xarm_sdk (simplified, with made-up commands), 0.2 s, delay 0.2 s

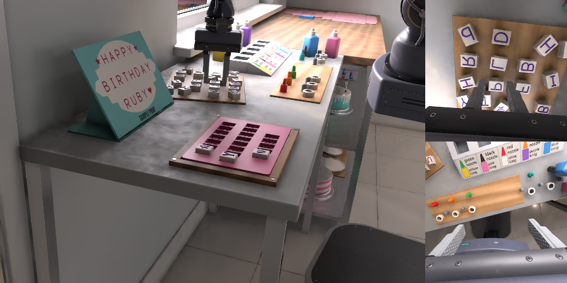R 365 -96 269, 0 0 -100, 0 -100 0, 110. L 516 259 30, 0 0 -100, 89 45 0, 35. Camera 16 1236 322, 42 -82 -39, -88 -48 6
right.set_servo_cartesian([364.8, -95.9, 269.4, 180.0, 0.1, 0.0])
right.set_gripper_position(850)
left.set_servo_cartesian([516.3, 258.6, 30.1, 179.9, -0.2, 116.7])
left.set_gripper_position(271)

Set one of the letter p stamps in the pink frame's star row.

right.set_servo_cartesian([364.7, -96.0, 269.4, 180.0, 0.1, 0.0])
left.set_servo_cartesian([516.3, 258.7, 26.4, 179.9, -0.2, 116.6])
left.set_gripper_position(124)
